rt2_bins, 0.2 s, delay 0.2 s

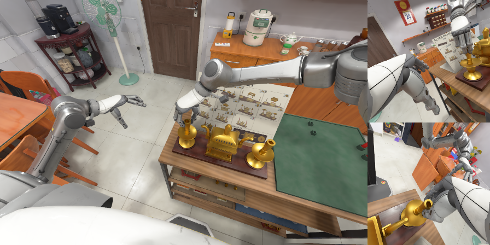R 503 128 176, 0 -1 -100, -55 83 -1, 21, tips 15 31 134, 26 69 135, 7 67 135, -11 46 60. L 469 362 177, 25 -38 -89, -88 30 -38, 104, tips 9 10 133, 25 -112 135, 6 -113 135, -11 -113 131. Base. Camera 128 25 652, 60 19 -78, 30 -95 0

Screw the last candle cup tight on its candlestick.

0 126 130 128 129 130 44 241 128 128 128 128 128 128 128 128 128 128 128 128 128 128 128 128 128 128 0 128 128 128 128 128 128 128 128 128 128 128 128 128 128 128
